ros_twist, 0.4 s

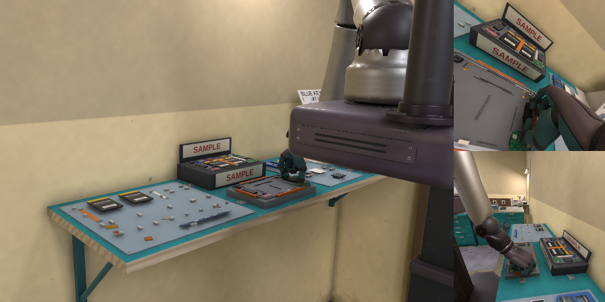R 450 -273 14, 1 -1 -100, 98 -19 1, 10, tips 17 28 102, 19 62 103, 7 44 71, -10 40 64, -21 40 58. Base. Camera -255 677 355, 70 -68 -21, -69 -72 3

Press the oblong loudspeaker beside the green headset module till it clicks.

twist: {linear: {x: 0.006, y: -0.002, z: 0.045}, angular: {x: 0.00, y: 0.01, z: 0.20}}
gripper: {position: 0.003}
thumb: {thumb_x: -0.002, thumb_y: -0.028, thumb_z: 0.013}
index: {index_x: -0.005, index_y: 0.024, index_z: 0.014}
middle: {middle_x: 0.000, middle_y: 0.000, middle_z: -0.007}
ring: {ring_x: 0.000, ring_y: 0.000, ring_z: -0.006}
little: {little_x: -0.001, little_y: 0.000, little_z: -0.003}
cmd_vel: {linear: {x: 0.000, y: 0.000}, angular: {z: 0.000}}
